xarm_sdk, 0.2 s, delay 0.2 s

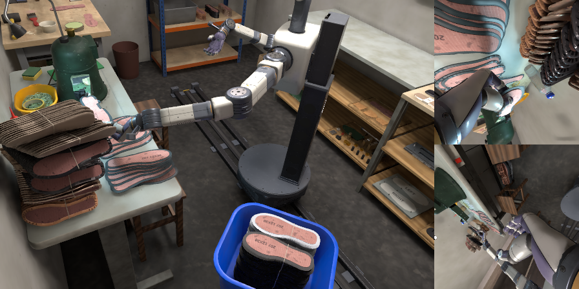R 519 -25 929, -3 95 31, 11 31 -94, 47, tips 15 16 124, 21 78 125, 4 77 125, -12 78 122, -27 80 110. L 539 803 906, 99 10 11, -10 -4 99, 0, tips 15 -37 124, 21 -51 126, 4 -52 124, -13 -50 122, -28 -50 110. Base. Camera -250 1540 1706, 30 -70 -65, -90 -44 6
right.set_servo_cartesian([518.8, -25.1, 929.1, -71.7, -6.4, -0.3])
right.set_gripper_position(412)
right.move_thumb(15.1, 16.1, 124.2)
right.move_index(21.0, 77.8, 125.2)
right.move_middle(4.0, 77.5, 125.3)
right.move_ring(-12.4, 78.3, 121.8)
right.move_little(-27.2, 80.0, 109.5)
left.set_servo_cartesian([539.0, 803.4, 906.0, 83.8, -1.8, 96.1])
left.set_gripper_position(0)
left.move_thumb(14.9, -37.0, 124.2)
left.move_index(20.6, -51.2, 125.8)
left.move_middle(4.2, -52.2, 123.9)
left.move_ring(-12.5, -50.2, 122.2)
left.move_little(-27.8, -50.4, 109.5)
base.move(0.0, 0.0, 0.0)

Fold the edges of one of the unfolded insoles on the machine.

right.set_servo_cartesian([518.9, -25.0, 929.1, -71.7, -6.4, -0.3])
right.set_gripper_position(415)
right.move_thumb(15.3, 16.2, 124.2)
right.move_index(21.0, 77.9, 125.2)
right.move_middle(4.1, 77.6, 125.2)
right.move_ring(-12.5, 77.9, 121.7)
left.set_servo_cartesian([548.5, 812.9, 905.8, 84.0, -1.7, 91.2])
left.move_thumb(17.0, -52.7, 118.5)
left.move_index(20.9, -47.2, 123.5)
left.move_middle(4.2, -51.8, 123.8)
left.move_ring(-12.5, -47.6, 120.9)
left.move_little(-27.8, -50.3, 109.5)
